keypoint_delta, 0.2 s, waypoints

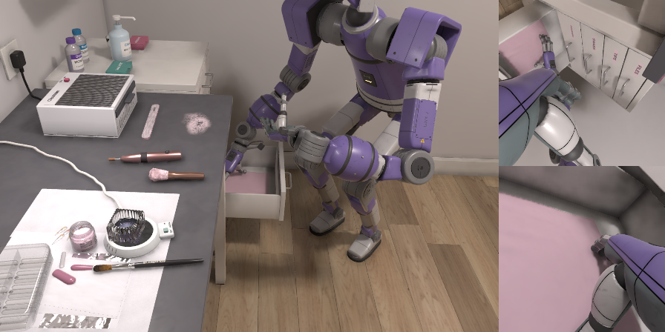R -45 1101 1465, -1 100 0, -63 -1 -77, 96, tips 15 -37 106, 21 129 107, 4 131 107, -13 131 105. L 87 606 1171, -17 -43 89, 44 -84 -32, 96, tips 15 12 123, 21 -106 124, 4 -106 125, -13 -107 122. Camera 1315, 1 57 82, 100 -3 0

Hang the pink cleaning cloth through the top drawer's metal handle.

R501500501500500500500500500t500507505i500496503m500497502r500494505 L500500500
